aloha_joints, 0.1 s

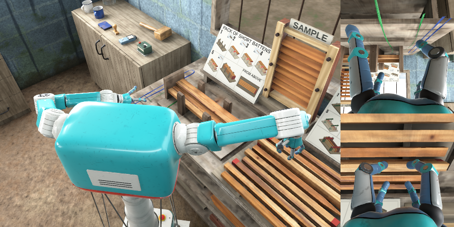R joints 14 114 -60 92 121 -48 -23, 240 -683 941, 1 0 -100, 100 2 1, 56, tips 0 -35 123, 35 0 123, 0 35 123, -35 0 123. L joints 50 49 -68 112 31 -41 -2, 496 94 932, 56 -53 -64, 16 82 -54, 100, tips 0 57 123, 90 0 114, 0 -57 123, -90 0 114. Torso joints 512. Base. Camera -686 -356 2093, 69 16 -71, 16 -98 -6
[0.872, 0.859, -1.190, 1.951, 0.546, -0.717, -0.031, 0.79, 0.000, 0.057, 0.123, 0.090, 0.000, 0.114, 0.000, -0.057, 0.123, -0.090, 0.000, 0.114, 0.249, 1.986, -1.047, 1.602, 2.114, -0.835, -0.409, 0.45, 0.000, -0.035, 0.123, 0.035, 0.000, 0.123, 0.000, 0.035, 0.123, -0.035, 0.000, 0.123, 0.512, 0.000, 0.000, 0.000]

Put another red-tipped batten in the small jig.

[0.873, 0.859, -1.190, 1.951, 0.545, -0.718, -0.030, 0.79, 0.000, 0.056, 0.123, 0.094, 0.000, 0.110, 0.000, -0.056, 0.123, -0.093, 0.000, 0.111, 0.222, 1.950, -1.114, 1.401, 2.273, -0.857, -0.667, 0.45, 0.000, -0.035, 0.123, 0.035, 0.000, 0.123, 0.000, 0.035, 0.123, -0.035, 0.000, 0.123, 0.512, 0.000, 0.000, 0.000]
